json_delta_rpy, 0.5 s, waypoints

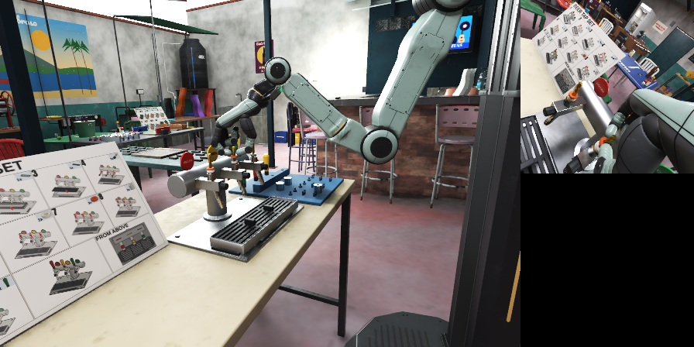R 602 171 980, 4 1 -100, 94 33 4, 3, tips 23 39 130, 24 69 131, 8 53 78, -13 51 69. Base. Camera 261 948 1149, 31 -92 -25, -95 -31 -4

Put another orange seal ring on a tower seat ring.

{"arm": {"position": {"x": 0.0, "y": 0.0, "z": -10.0}, "rotation": {"roll": 0.0, "pitch": -0.1, "yaw": 0.0}, "grip": 0.00, "thumb": {"thumb_x": -0.4, "thumb_y": 3.2, "thumb_z": -2.2}, "index": {"index_x": 1.0, "index_y": -3.5, "index_z": -1.5}, "middle": {"middle_x": 0.0, "middle_y": 0.0, "middle_z": -0.1}, "ring": {"ring_x": 0.0, "ring_y": 0.1, "ring_z": 0.0}}}
